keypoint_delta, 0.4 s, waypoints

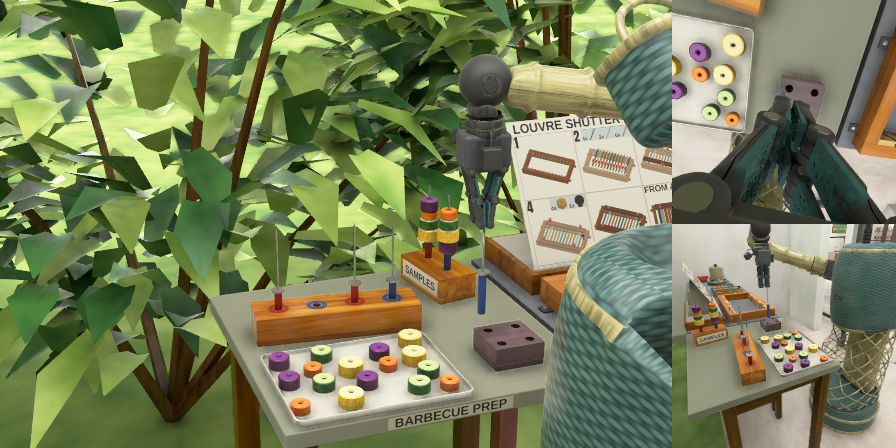R 240 636 1735, 1 100 -1, 98 -1 20, 3. Camera 891, 0 35 94, 100 1 0

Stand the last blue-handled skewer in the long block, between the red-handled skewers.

R355502549503500502494500501
